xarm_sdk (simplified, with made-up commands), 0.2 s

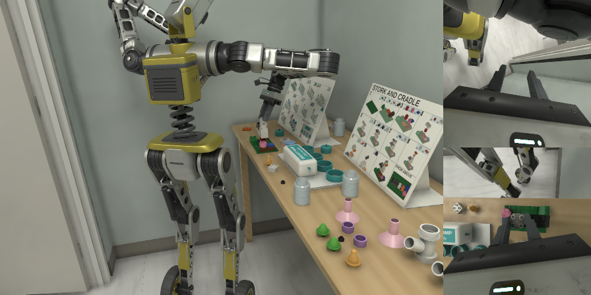R 256 -237 142, -32 33 -89, 72 69 0, 30. L 156 204 352, -49 38 -78, 9 92 39, 46. Base. Camera -1096 -612 552, 86 37 -36, 37 -93 -9
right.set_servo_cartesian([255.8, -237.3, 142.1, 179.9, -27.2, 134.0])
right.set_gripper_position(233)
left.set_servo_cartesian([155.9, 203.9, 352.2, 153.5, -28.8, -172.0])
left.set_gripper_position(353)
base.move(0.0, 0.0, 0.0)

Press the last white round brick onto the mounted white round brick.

right.set_servo_cartesian([255.9, -237.2, 137.9, 179.9, -27.2, 134.0])
right.set_gripper_position(156)
